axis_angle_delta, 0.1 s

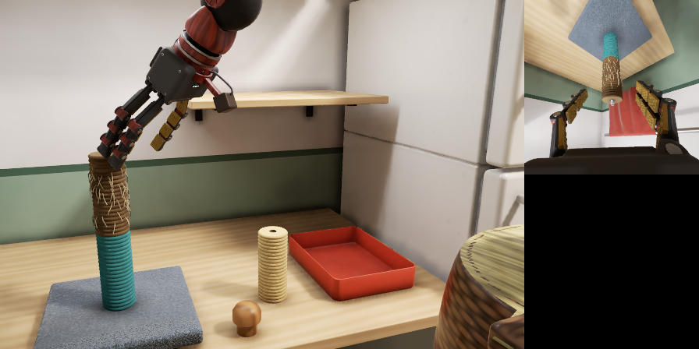R 500 442 322, 46 44 -77, -69 73 0, 99. Camera -212 513 445, 90 -36 -24, -38 -93 0

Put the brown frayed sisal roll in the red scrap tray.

position: 0.6 0.7 -1.1; rotation: 0.93 -0.37 -0.02 0.5; gripper: 8.9
